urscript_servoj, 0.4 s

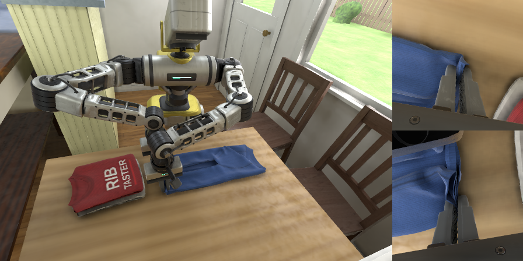R joints 101 40 -109 127 -92 72 -102, 335 -109 796, 3 6 -100, 13 -99 -5, 4. L joints 92 -9 -100 62 97 -85 -102, 445 -97 795, -4 5 -100, 13 -99 -5, 7. Torso joints 284. Base. Camera 857 -126 1395, -74 21 -64, 20 98 9
servoj([1.7564, 0.6906, -1.8995, 2.2089, -1.6074, 1.2568, -1.7717]) # right
rq_move(246) # right
servoj([1.5973, -0.1571, -1.7405, 1.0871, 1.6963, -1.4860, -1.7778]) # left
rq_move(239) # left
set_torso([0.284])
set_base([0.000, 0.000, 0.0000])

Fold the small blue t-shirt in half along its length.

servoj([1.7949, 0.6637, -1.8664, 2.2097, -1.5515, 1.3044, -1.7538]) # right
rq_move(255) # right
servoj([1.6234, -0.1056, -1.7049, 1.1536, 1.7061, -1.4902, -1.7637]) # left
set_base([0.000, 0.000, -0.0004])
